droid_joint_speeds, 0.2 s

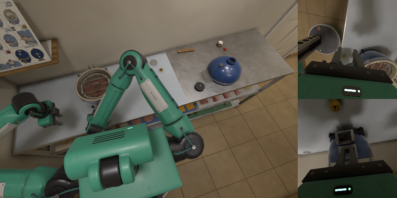R joints 113 -15 -113 117 -119 90 139, 424 136 122, 76 -1 -65, 1 100 0, 14. L joints 123 72 -99 135 -68 99 -26, 370 311 251, 0 0 -100, 100 1 0, 35. Torso joints 577. Base. Camera 46 -76 940, 40 -11 -91, -29 -96 -1

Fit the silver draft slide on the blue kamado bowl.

[0.00, -0.01, -0.02, -0.02, -0.06, 0.02, -0.04, 1.00, 0.00, 0.02, 0.00, 0.01, 0.00, 0.00, -0.01, 0.68, 0.001, 0.000, 0.000, 0.00]
